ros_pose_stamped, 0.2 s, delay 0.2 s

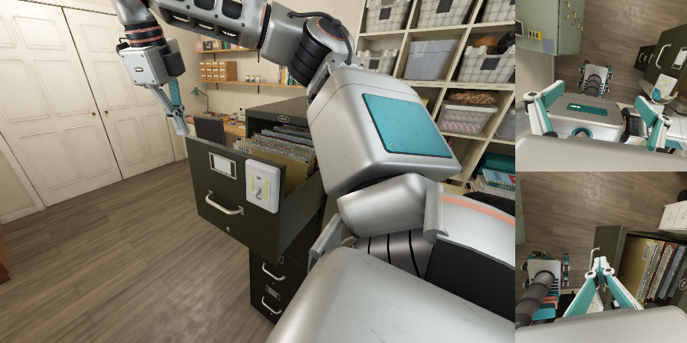R 546 -336 336, 8 -26 -96, 35 -89 27, 0. L 342 -25 515, 0 0 -100, 0 -100 0, 144. Camera 98 -71 470, 55 -69 -46, -78 -62 0
right_pose: {position: {x: 0.5456, y: -0.3355, z: 0.3357}, orientation: {x: 0.973, y: 0.185, z: 0.018, w: 0.136}}
right_gripper: {position: 0.0000}
left_pose: {position: {x: 0.3425, y: -0.0250, z: 0.5146}, orientation: {x: 1.000, y: 0.001, z: 0.000, w: 0.000}}
left_gripper: {position: 0.1440}

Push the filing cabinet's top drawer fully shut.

right_pose: {position: {x: 0.5552, y: -0.3524, z: 0.2735}, orientation: {x: 0.973, y: 0.166, z: 0.025, w: 0.155}}
left_pose: {position: {x: 0.3423, y: -0.0259, z: 0.5148}, orientation: {x: 1.000, y: 0.001, z: 0.000, w: 0.000}}
